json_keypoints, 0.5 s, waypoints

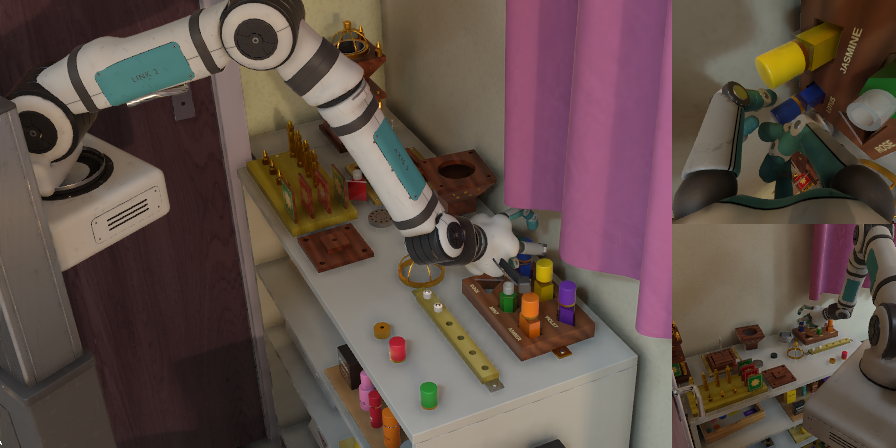R 598 -448 86, 85 -2 -53, -13 96 -26, 31, tips 0 -27 147, -22 7 87, -9 -14 111, -16 22 146, -39 -13 146. Base. Camera -594 -1286 1115, 57 61 -55, 69 -72 -8
{"arm": {"points": [496.3, -445.5, 149.0, 601.5, -472.9, 92.2, 594.7, -424.0, 78.9], "thumb": [0.0, -26.6, 146.6], "index": [-21.5, 7.3, 87.2], "middle": [-9.4, -14.1, 111.4], "ring": [-16.0, 21.9, 146.1], "little": [-38.7, -13.0, 146.5]}, "base": [0.0, 0.0, 0.000]}

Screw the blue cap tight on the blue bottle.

{"arm": {"points": [500.7, -489.8, 140.7, 612.0, -475.2, 90.7, 586.9, -430.2, 76.5], "thumb": [0.0, -26.7, 146.0], "index": [-20.1, 6.6, 93.4], "middle": [-11.5, -16.4, 104.8], "ring": [-16.0, 21.8, 146.1], "little": [-38.6, -13.0, 146.4]}, "base": [-0.4, -0.1, 0.000]}
